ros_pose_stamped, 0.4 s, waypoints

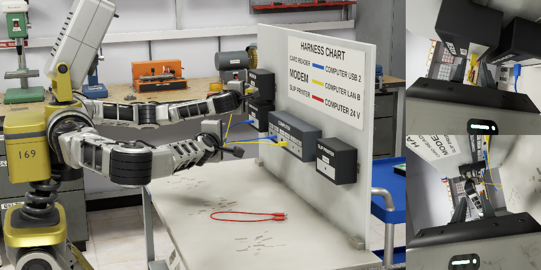R 466 -125 1084, 54 84 -3, -1 -3 -100, 31. L 686 296 1112, 63 77 0, 0 0 -100, 31. Base. Camera -10 -1727 1514, 25 94 -25, 96 -26 -4
right_pose: {position: {x: 0.4665, y: -0.1246, z: 1.0844}, orientation: {x: -0.688, y: 0.200, z: -0.200, w: 0.668}}
right_gripper: {position: 0.0309}
left_pose: {position: {x: 0.6861, y: 0.2964, z: 1.1120}, orientation: {x: -0.666, y: 0.236, z: -0.239, w: 0.666}}
left_gripper: {position: 0.0309}
base: {forward: 0.0000, left: 0.0000, turn_left: 0.000}

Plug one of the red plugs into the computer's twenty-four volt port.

right_pose: {position: {x: 0.4515, y: -0.1143, z: 1.0283}, orientation: {x: -0.761, y: 0.214, z: -0.230, w: 0.567}}
left_pose: {position: {x: 0.6319, y: 0.2650, z: 1.1129}, orientation: {x: -0.666, y: 0.235, z: -0.239, w: 0.666}}
base: {forward: 0.0001, left: 0.0000, turn_left: 0.000}
